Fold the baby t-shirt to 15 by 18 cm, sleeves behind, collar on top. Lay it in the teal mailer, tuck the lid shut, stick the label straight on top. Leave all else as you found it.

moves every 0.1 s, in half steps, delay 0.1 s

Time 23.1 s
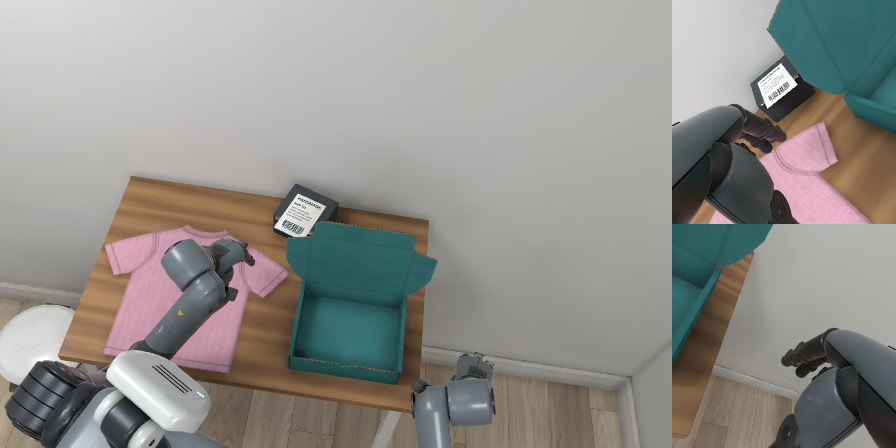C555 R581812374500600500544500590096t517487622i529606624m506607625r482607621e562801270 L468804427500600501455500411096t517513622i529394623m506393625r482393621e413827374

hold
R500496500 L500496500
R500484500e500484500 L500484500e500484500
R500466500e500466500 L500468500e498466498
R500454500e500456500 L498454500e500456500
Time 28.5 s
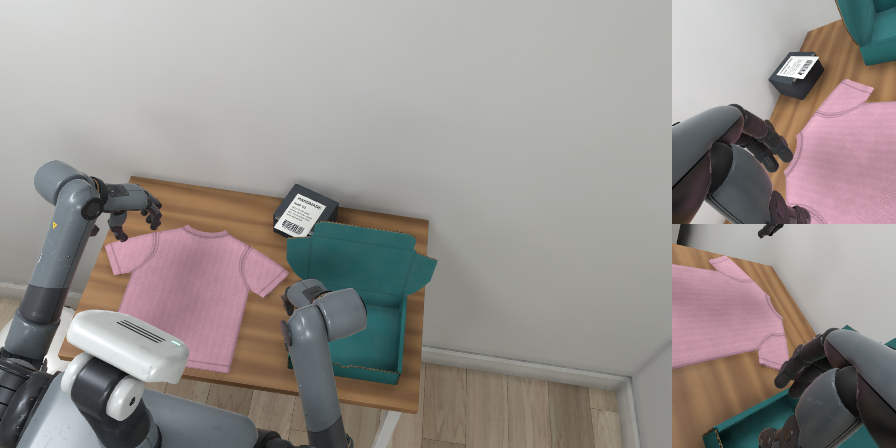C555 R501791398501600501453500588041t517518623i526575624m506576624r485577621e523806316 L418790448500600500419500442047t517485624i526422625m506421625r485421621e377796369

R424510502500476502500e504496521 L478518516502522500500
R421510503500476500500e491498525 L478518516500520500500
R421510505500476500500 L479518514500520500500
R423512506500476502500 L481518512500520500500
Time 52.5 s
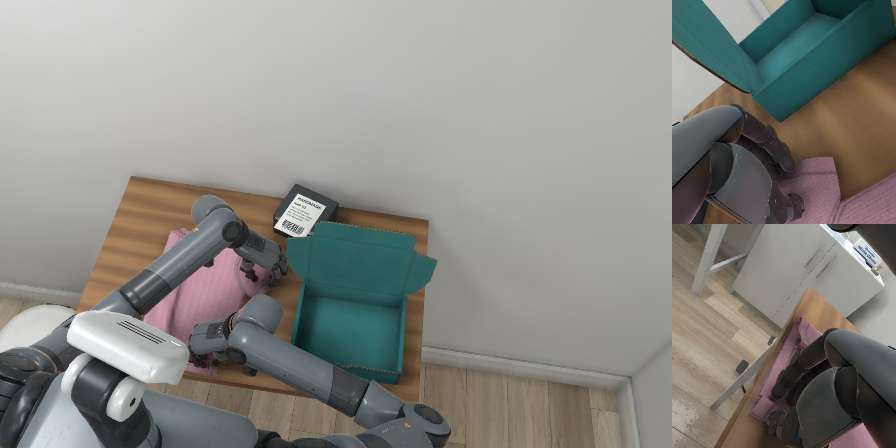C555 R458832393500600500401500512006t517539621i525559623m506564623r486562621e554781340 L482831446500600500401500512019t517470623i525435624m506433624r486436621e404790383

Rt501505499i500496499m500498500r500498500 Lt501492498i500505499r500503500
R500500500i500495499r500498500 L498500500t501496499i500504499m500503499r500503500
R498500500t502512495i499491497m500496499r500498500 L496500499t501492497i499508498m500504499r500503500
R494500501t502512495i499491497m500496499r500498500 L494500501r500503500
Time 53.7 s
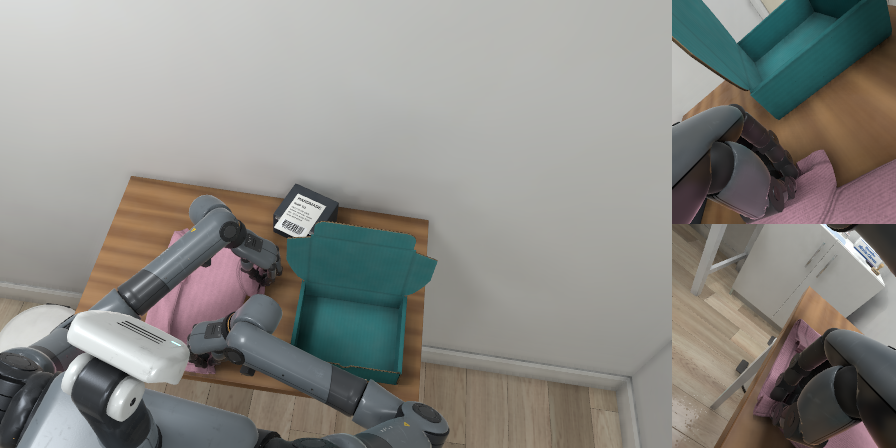C555 R457832393500600500401500512000t517543621i524557624m506558623r487555621e553781341 L481831446500600500401500512000t518454620i524445623m506443623r487445621e403791383

R498502500 Li499511495m500506498r500502500
Rt503519491i499486495m500494498r500499500
Lt503487494
Ri499485494r500498500 Li499512495r500501500
R498502500t503520491m500494497 L498498502i499513495
R498498500498500498500 L491492502500500498500m500506498
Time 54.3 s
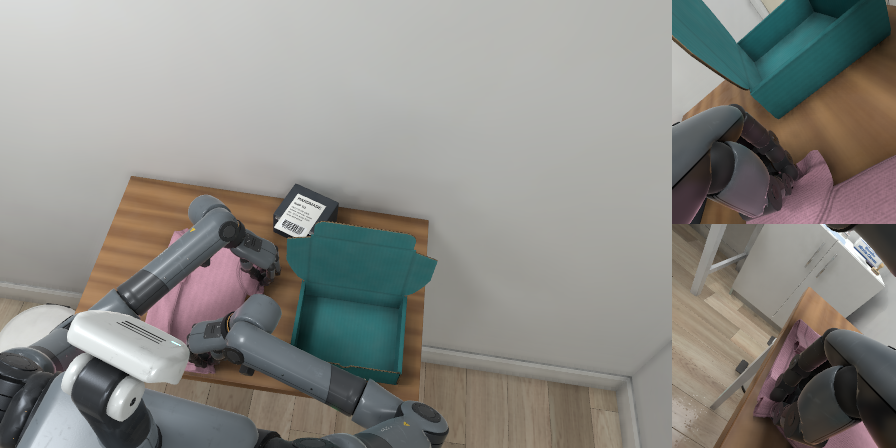C555 R457832394500600500401500512000t517543621i524557624m506557624r487553621e553781341 L480831446500600500401500512000t516451619i524445623m506445623r487448621e402791383

R496496501499500494500i499485494 L487486501499500496500t503486493m500506497r500501500
R494492501500500492500 L483480502499500494500i499514494
R494490501500500492500 L481476502499500494500m500506497
R494490499500500492500 L481478502499500494500
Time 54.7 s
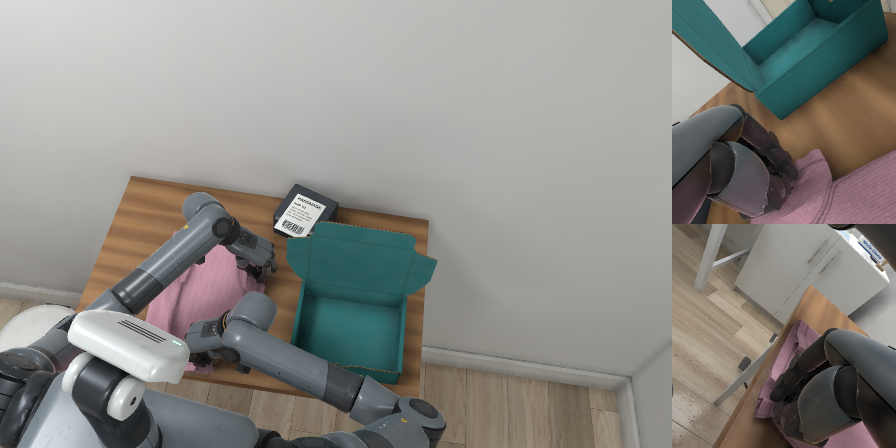C555 R456831394505600499401505512000t516543621i524557624m506557623r487553621e552781344 L477828447504600500401504512000t516451619i524445624m506445624r487449621e399791382

R496490499499500494500t504520491 L481480502499500494500
R496492501499500494500 L483482502499500494500
R496494501m500493498r500499500 L490488500499500496500
Rt504521490m500493497 L496494501
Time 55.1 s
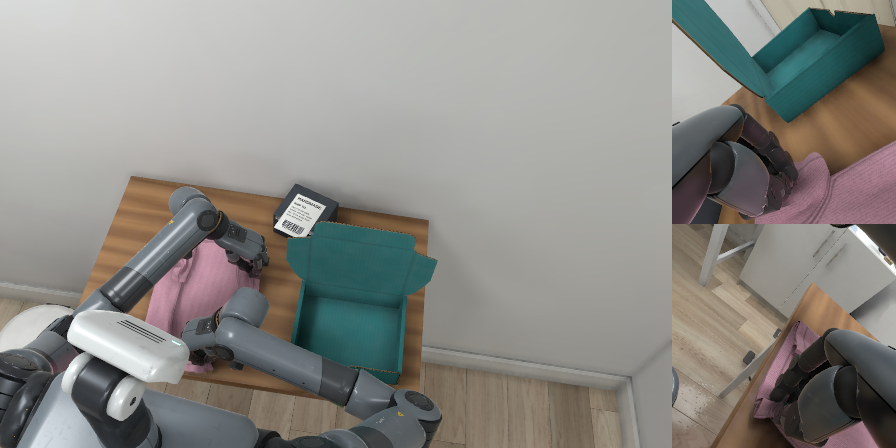C555 R455829394510599499401510512000t516543621i524557624m506557624r487553621e550780346 L474824447508600499401508512000t516451619i524445624m506445624r487449621e397792381

Ri499484494
hold
Rm500493497
Ri499484493r500499500
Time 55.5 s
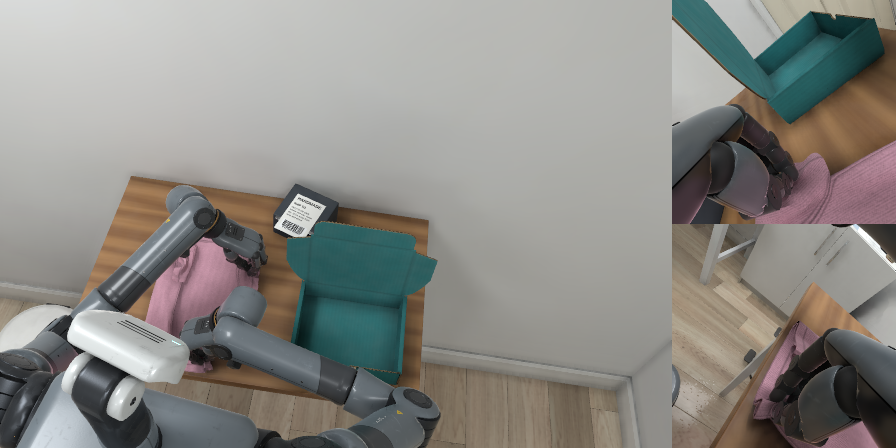C555 R455829394510599499401510512000t516543621i524556625m506557624r487551621e550780346 L474823447509600499401509512000t516451619i524445624m506445624r487449621e397792382

hold
R500500500498500498500m500492497 L496494499500500498500
R498500500499500494500 L490486500499500494500
R496498499500500492500t504522490 L483484502498500491500
R494498501500500492500 L479482504498500491500
R494498501500500492500 L479480502498500489500
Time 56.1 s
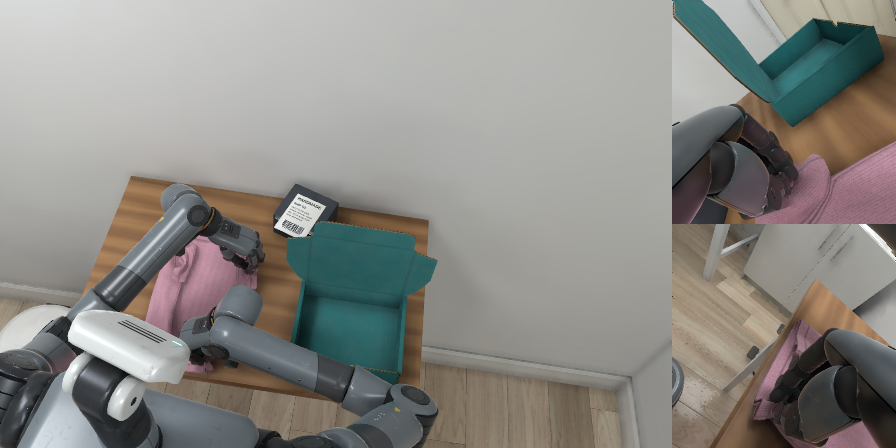C555 R455829394514599499402514512000t516543621i524556625m506556624r487551621e549780348 L472821447512599498402512512000t516451619i524445624m506445624r487449621e395792381

R496498499498500491500i499484493 L479482504499500487500
R496498499498500491500i499483493 L477484503499500485500
R494500501500500492500 L473484502499500485500
R494500501500500490500 L471488504497500485500
